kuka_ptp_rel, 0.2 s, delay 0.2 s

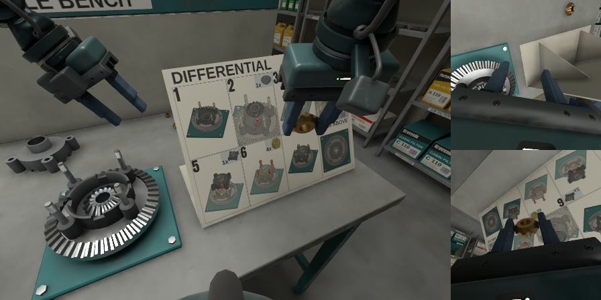R joints 152 34 -120 119 -58 73 68, 378 -124 203, 29 0 -96, -2 100 -1, 42. L joints 126 59 -107 104 -57 72 -134, 460 194 182, 18 -46 -87, 0 -88 47, 58. Torso joints 256. Base. Camera 114 0 374, 77 0 -64, 0 -100 0

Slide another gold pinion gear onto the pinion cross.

R: PTP_REL {A1 -1.27, A2 1.63, A3 -1.27, A4 -3.57, A5 3.16, A6 4.26, A7 15.11}
R: GRIP(32.3)
L: PTP_REL {A1 -3.71, A2 -8.72, A3 -2.37, A4 -8.60, A5 -4.93, A6 -2.09, A7 -1.87}
